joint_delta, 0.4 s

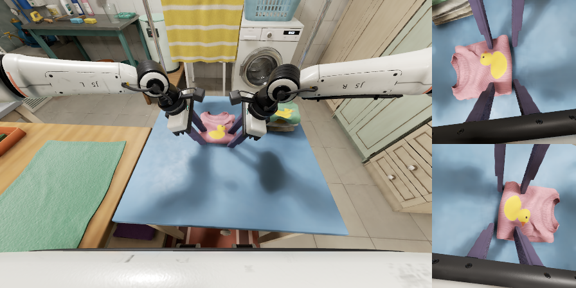R joints 105 35 -114 106 -86 50 -18, 485 -57 826, 20 33 -92, 98 -7 18, 46. L joints 100 34 -107 102 -85 54 -26, 497 50 827, 17 -35 -92, -98 1 -19, 44. Torso joints 266. Base. Head 0 52. Camera 145 0 1228, 61 0 -79, 0 -100 0

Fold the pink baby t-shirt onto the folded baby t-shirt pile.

R489498494497484488504486 L488496496491492491496487 B500500500
